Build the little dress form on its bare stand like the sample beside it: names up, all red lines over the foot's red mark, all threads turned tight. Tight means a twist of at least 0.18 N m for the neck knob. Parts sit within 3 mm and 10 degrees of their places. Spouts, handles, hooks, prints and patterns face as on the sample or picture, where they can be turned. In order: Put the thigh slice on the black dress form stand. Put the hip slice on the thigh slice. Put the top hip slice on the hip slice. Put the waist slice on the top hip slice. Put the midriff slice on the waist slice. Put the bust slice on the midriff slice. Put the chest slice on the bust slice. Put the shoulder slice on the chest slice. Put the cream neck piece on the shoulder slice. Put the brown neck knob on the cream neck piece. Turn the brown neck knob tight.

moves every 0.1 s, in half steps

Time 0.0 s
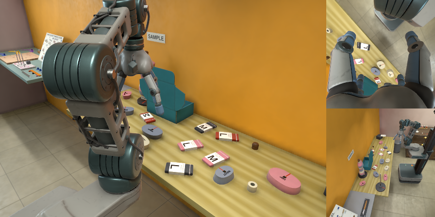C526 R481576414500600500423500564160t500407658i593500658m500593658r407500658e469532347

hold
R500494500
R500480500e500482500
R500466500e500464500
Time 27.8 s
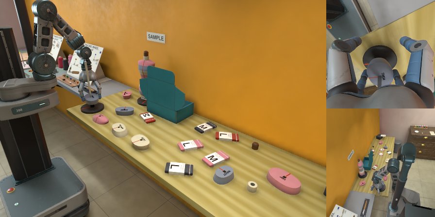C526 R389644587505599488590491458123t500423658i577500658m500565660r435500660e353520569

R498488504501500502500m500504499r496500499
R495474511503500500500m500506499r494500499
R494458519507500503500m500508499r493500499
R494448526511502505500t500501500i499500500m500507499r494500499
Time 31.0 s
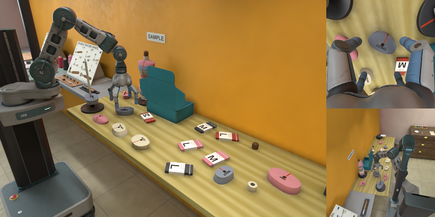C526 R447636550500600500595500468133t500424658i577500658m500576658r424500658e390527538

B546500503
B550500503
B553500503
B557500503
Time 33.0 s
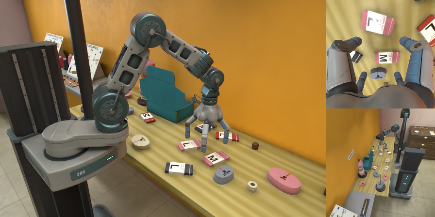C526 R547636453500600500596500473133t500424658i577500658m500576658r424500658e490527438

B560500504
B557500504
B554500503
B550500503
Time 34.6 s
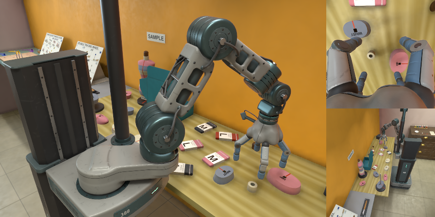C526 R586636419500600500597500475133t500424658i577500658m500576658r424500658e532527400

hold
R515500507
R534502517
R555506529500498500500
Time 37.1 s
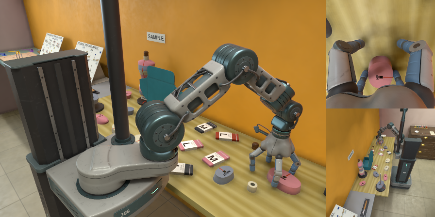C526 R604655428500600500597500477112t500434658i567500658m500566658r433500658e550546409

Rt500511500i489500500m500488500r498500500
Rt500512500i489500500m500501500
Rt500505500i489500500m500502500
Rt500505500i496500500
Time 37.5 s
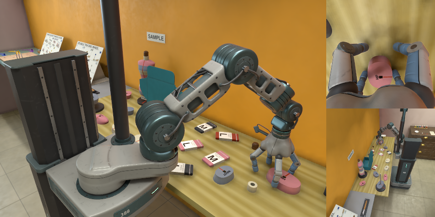C526 R604655428500600500597500477100t500445658i555500658m500564658r430500658e550546409

Rt500501500m500499500
Rt500509498i489500498m500486499r513500500
Rt500519496i473500494m500469496r530500498
Rt500528492i459500486m500455489r546500492
Rr545500491
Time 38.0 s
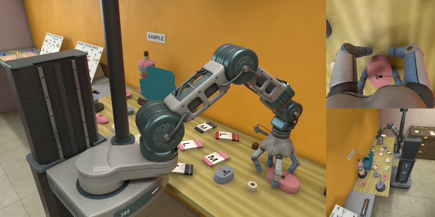C526 R604655428500600500597500477081t500459655i540500655m500559657r433500658e550546409

Rt500484503i520500504m500494500r516500499
Rm500494500r519500499
Ri535500509m500492500r522500499
Ri515500502m500489499r524500498
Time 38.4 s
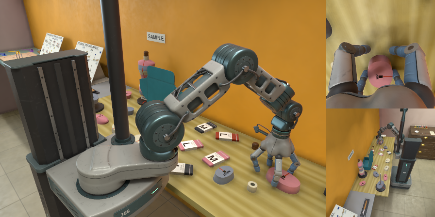C526 R604655428500600500597500477093t500450657i548500657m500561658r435500658e550546409

Ri505500501m500486499r526500498
Rm500483499r527500497
Rm500480498r527500496
Rm500477498r528500496
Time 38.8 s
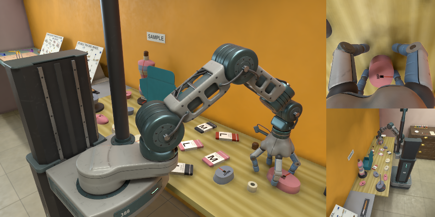C526 R604655428500600500597500477098t500448657i553500658m500564658r439500658e550546409

Ri499500500m500474498r529500496
Rm500471497r530500495
Rm500469497r532500495
R500494500m500467496r533500494
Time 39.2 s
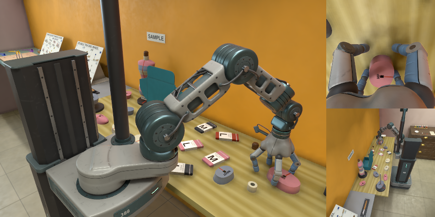C526 R604655428500600500597500477098t500448657i553500658m500565658r440500658e550546409

R500482500m500464495r534500493
R500466500m500462495r535500493
R499452498m500460493r536500492
R500448493500498500500m500458493r538500492
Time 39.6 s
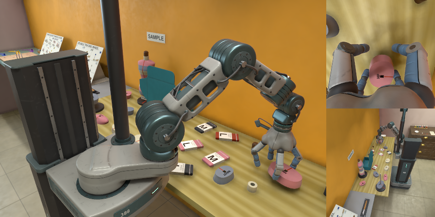C526 R604649428500600500597500477098t500448657i553500658m500565658r440500658e548542408

R500452480500492500500m500456491r539500491
R500460458500486500500m500454490r540500490
R498468432498476501500m500452489r541500490
R501474416498470501500m500450488r543500489
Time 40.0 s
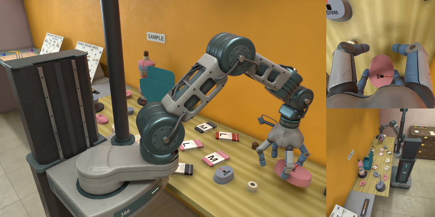C526 R604639417500600500600500491097t500448657i553500658m500564658r440500658e544537402

R499480412501468502500m500449487r544500489
R500484424501472502500m500447486r545500488
R499488444500482500500m500446486r546500487
R499492468499490498500r547500487
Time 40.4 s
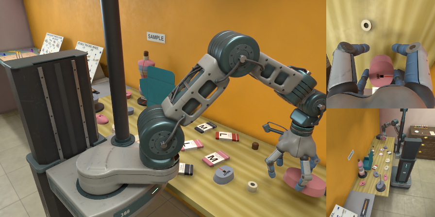C526 R604636402500600501600500508097t500448657i553500658m500564658r440500658e543535391

Rr548500487
R500498497498498501500r549500486
Rr550500486
hold
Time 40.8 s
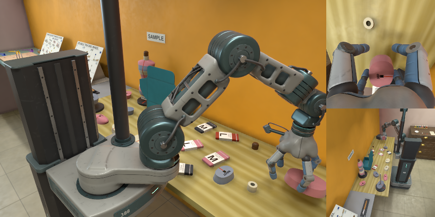C526 R604636401499600500599501510097t500448657i553500658m500564658r440500658e543535391

hold
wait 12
R499500498
B498500501
B493500500
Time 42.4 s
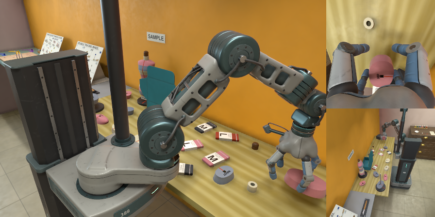C526 R604636401499600500599501510097t500448657i553500658m500564658r440500658e543535391

B488500499
B483500499
B478500498
B474500497
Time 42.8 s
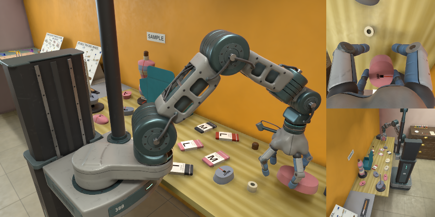C526 R599636406499600500600501510097t500448657i553500658m500564658r440500658e537535396

B469500497
R500498500 B464500497
B460500496
B456500496
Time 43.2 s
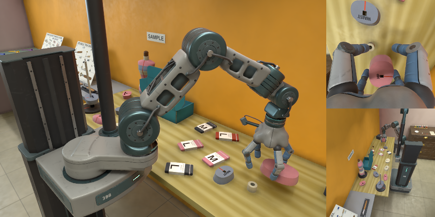C526 R589636414499600500600501509097t500448657i553500658m500564658r440500658e526535406

B452500496
B448500495
B445500495
B442500495
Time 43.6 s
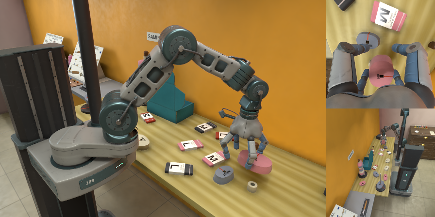C526 R571636430499600500600501508097t500448657i553500658m500564658r440500658e509535420

B439501495
B436501494
B434500496
B433500497
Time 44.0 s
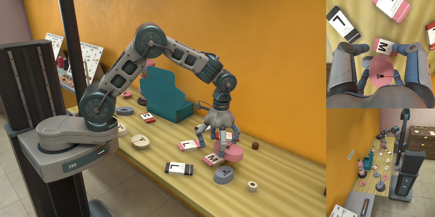C526 R551636447499600500600501506097t500448657i553500658m500564658r440500658e489535439

B431500495
B429501493
B428501493
B428501495
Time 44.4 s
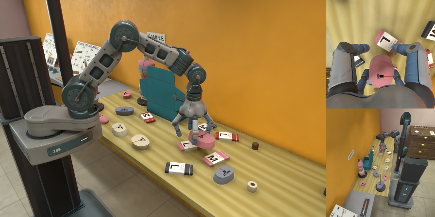C526 R528636467499600500600501504097t500448657i553500658m500564658r440500658e467535460

B428500497
B428500496
B429500494
B430501493
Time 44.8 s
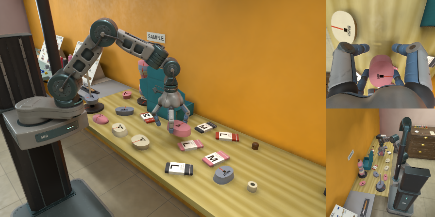C526 R506636489499600500600501503097t500448657i553500658m500564658r440500658e444535483

B431501494
B432500496
B434500497
B437500495
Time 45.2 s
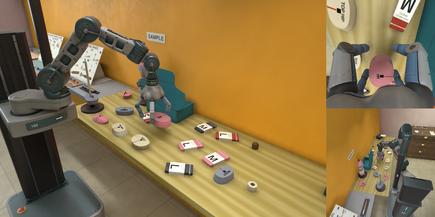C526 R486636509500600500600500501097t500448657i553500658m500564658r440500658e424535504

B440501494
B442501494
B445500496
B449500498
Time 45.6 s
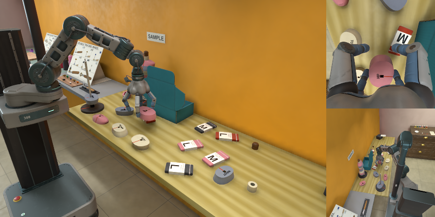C526 R468636526500600500600500499097t500448657i553500658m500564658r440500658e406535522

B452500497
B456500496
B460500497
B465500497
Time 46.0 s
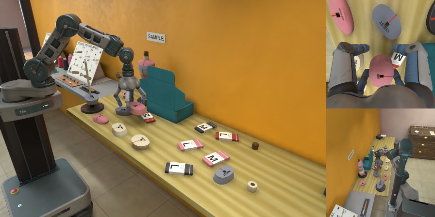C526 R455636540500600500600500498097t500448657i553500658m500564658r440500658e393534536

B470500497
B474500497
B478500498
B484500499
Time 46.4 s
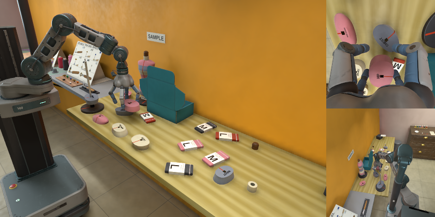C526 R447636548500600500600500498097t500448657i553500658m500564658r440500658e385535545

B489500499
B494500499
hold
hold
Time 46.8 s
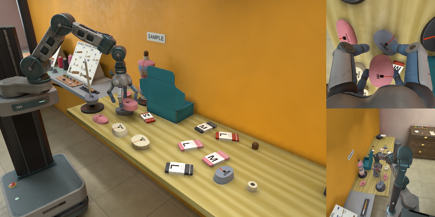C526 R445636550500600500600500497097t500448657i553500658m500564658r440500658e383534547

hold
hold
hold
hold
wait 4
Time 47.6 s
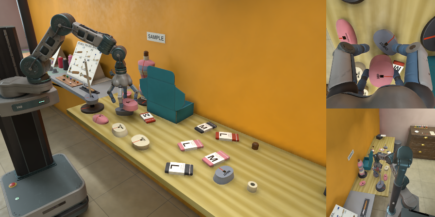C526 R445636550499600500600501497097t500448657i553500658m500564658r440500658e383535547

hold
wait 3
R493490507500492500500
R486478515500482500500
R476462525500470500500
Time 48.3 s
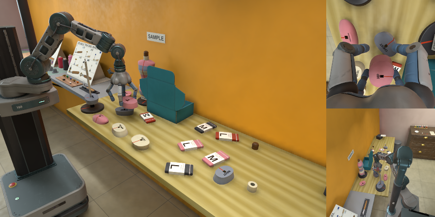C526 R443633552499600500600501507097t500448657i553500658m500564658r440500658e381533548

R466450534500460500500
R458440545500450500500
R453432551500444500500
R448430552500442500500
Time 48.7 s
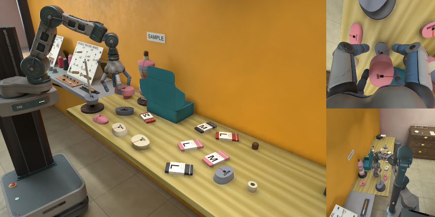C526 R434619562500600500590500544097t500448657i553500658m500564658r440500658e370526550

R447430553500440500500
R447430553500440500500
R446432551500440503500
R443436551500440503500
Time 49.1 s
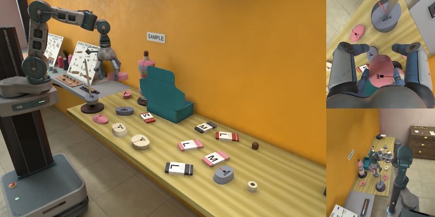C526 R422604573500600500561500579097t500448657i553500658m500564658r440500658e357520551

R441438552500440500500
R442440549500440500500
R441444545500438503500
R443448541500436503500
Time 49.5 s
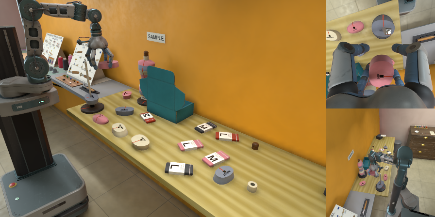C526 R409592583500600500519500598097t500448657i553500658m500564658r440500658e347518550

R444450535501436502500
R447454526500434500500
R451460518500434500500
R455466510501434502500
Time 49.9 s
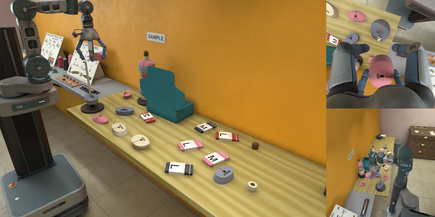C526 R398583589500600500470500595097t500448657i553500658m500564658r440500658e340518547

R461470504501432502500
R468476496500432500500
R471480491500432500500
R475484486498432501500
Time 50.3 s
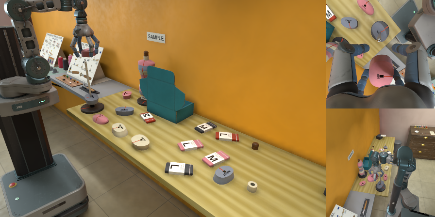C526 R391577587500600500427500568097t500448657i553500658m500564658r440500658e336518542

R479488481500434500500
R482492481500440500500
R484494482500448500500
R491496487500464500500
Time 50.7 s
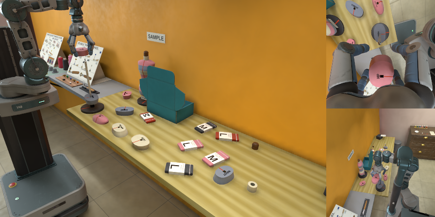C526 R387575583500600500405500531097t500448657i553500658m500564658r440500658e333518537

R495498493500478500500
R499500496500488500500
hold
hold
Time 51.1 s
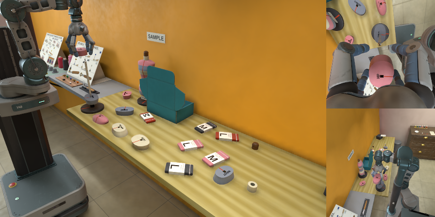C526 R387575583500600500403500523097t500448657i553500658m500564658r440500658e332518536

R500502500500500500500
hold
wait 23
R515502480
R528502460
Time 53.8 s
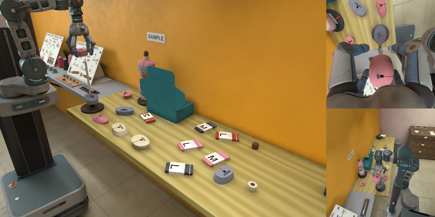C526 R388575581500600500403500523097t500448657i553500658m500564658r440500658e332518536

R536500447
R538500446
R535500450
R532502455
